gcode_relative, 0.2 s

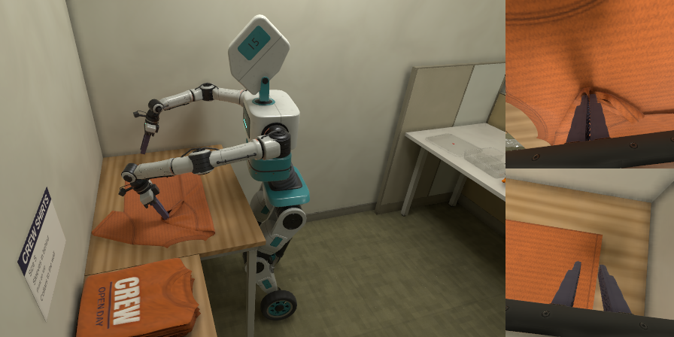R 664 -298 886, 37 5 -93, 14 -99 0, 34. L 526 191 814, -40 -5 -91, 13 -99 0, 3. Base. Camera 352 1398 1771, -15 -84 -52, -99 16 2

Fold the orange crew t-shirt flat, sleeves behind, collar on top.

T2 G91 G1 X0.0 Y0.0 Z0.0 A0.0 B0.0 C0.0 S15.8
